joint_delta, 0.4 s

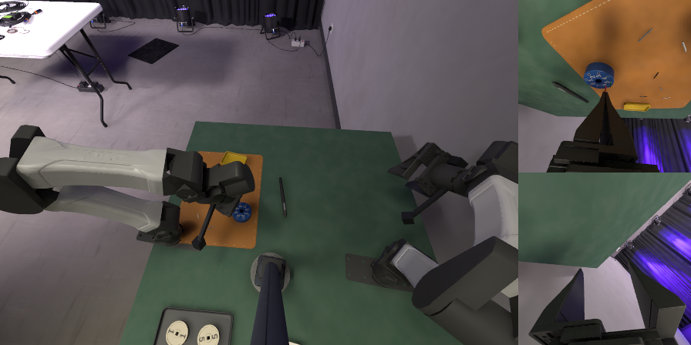R joints -32 -34 141 36 53 2, 297 -326 114, 72 26 -64, 14 85 50, 75. L joints 73 -33 142 50 111 43, 146 131 68, 44 -23 -87, 45 89 0, 1. Camera -91 12 633, 54 10 -83, 18 -98 0

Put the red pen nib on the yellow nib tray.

L500500498512500500499
